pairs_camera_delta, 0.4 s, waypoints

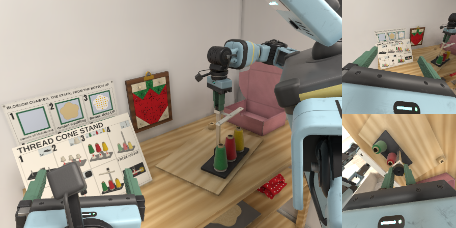R 199 -33 962, 7 91 40, -38 -35 86, 26. L -124 96 341, -31 -30 90, 94 7 35, 110. Base. Camera 633, -8 -91 -40

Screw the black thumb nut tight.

R: position x=+0 y=+1 z=+0 rotation rx=+3.4 ry=+46.4 rz=+20.0 grip=-26 | L: position x=+0 y=+0 z=+0
